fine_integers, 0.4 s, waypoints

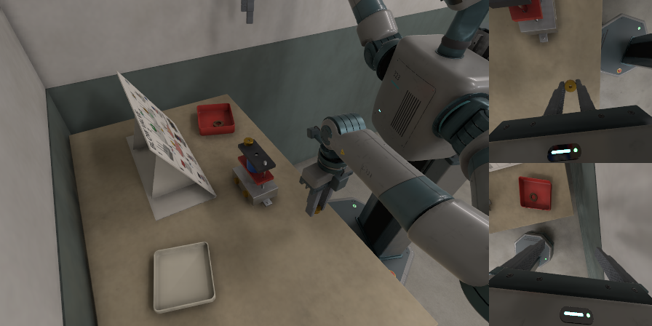R 521 -500 347, 0 0 -100, 0 -100 0, 128. L 440 234 88, 1 0 -100, -92 -39 -1, 28. Base. Camera 705 638 694, -12 -70 -71, -99 15 2
52124,-49980,34690,-31409,-4,28,12800,43954,23378,8843,-26201,17279,-92,2797,0,0,0

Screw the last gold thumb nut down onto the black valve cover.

52141,-50003,34672,-31391,-3,28,12800,47801,19241,17299,-30966,5449,-51,2010,-4,-13,0
